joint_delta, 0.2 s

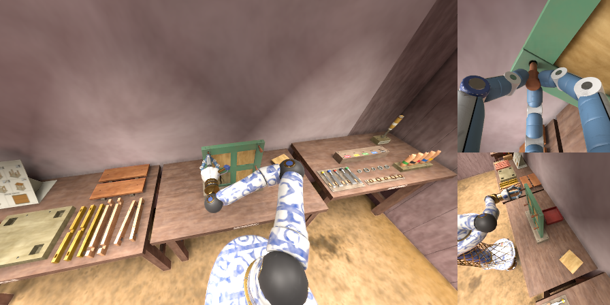R joints 35 85 70 135 -8 -100 108, 584 140 378, 100 0 1, 1 -1 -100, 9, tips 0 -14 146, 11 7 145, -8 6 144. Torso joints 587. Base. Head -10 43. Camera 21 136 937, 72 -13 -68, -18 -98 0

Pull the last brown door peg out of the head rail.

R500502498482507520506518t500530479i470479473m530480471 T507 B500500500
